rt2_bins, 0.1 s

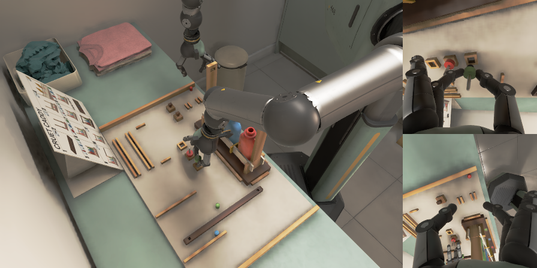R 551 -195 155, 1 1 -100, -96 -28 -1, 51, tips 0 -35 145, 23 100 132, 0 34 147, -23 102 129. L 551 168 73, 25 -1 -97, -26 96 -8, 18, tips 0 18 144, 23 -89 140, 0 -17 146, -23 -86 142. Base. Camera 569 718 949, -3 -60 -80, -100 7 -1

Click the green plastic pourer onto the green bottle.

0 128 128 128 128 128 128 151 128 128 128 128 128 128 128 128 128 128 128 128 128 128 129 128 128 128 248 128 128 128 128 128 128 128 128 128 128 128 128 128 128 128
